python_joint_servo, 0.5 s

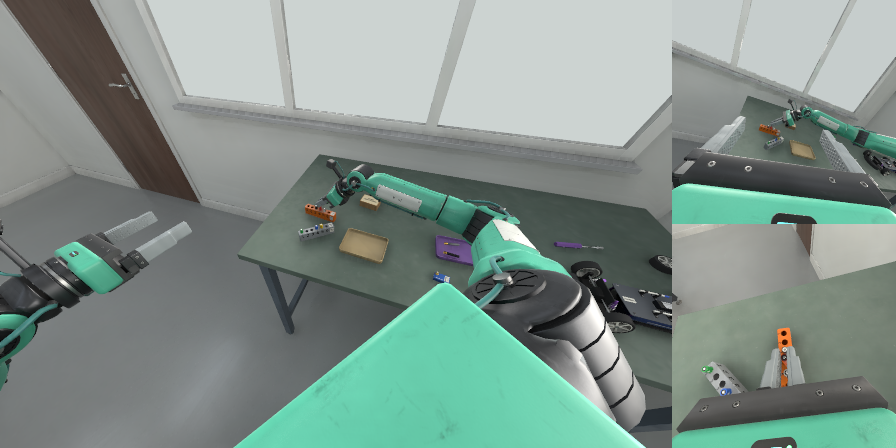R joints 39 58 -41 93 -106 48 -12, 697 -376 869, 61 38 -70, 53 -85 0, 9. L joints 37 37 -31 131 -112 42 13, 522 41 1129, 44 -90 -7, -87 -44 22, 110. Torso joints 610. Camera 122 -48 1404, 59 -41 -70, -57 -82 0
right.servo_j([0.674, 1.016, -0.720, 1.624, -1.846, 0.835, -0.211])
right.gripper.move(0.009)
left.servo_j([0.650, 0.650, -0.535, 2.282, -1.962, 0.741, 0.221])
left.gripper.move(0.110)
torso.move(0.610)

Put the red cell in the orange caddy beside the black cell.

right.servo_j([0.658, 1.008, -0.725, 1.611, -1.851, 0.813, -0.222])
right.gripper.move(0.000)
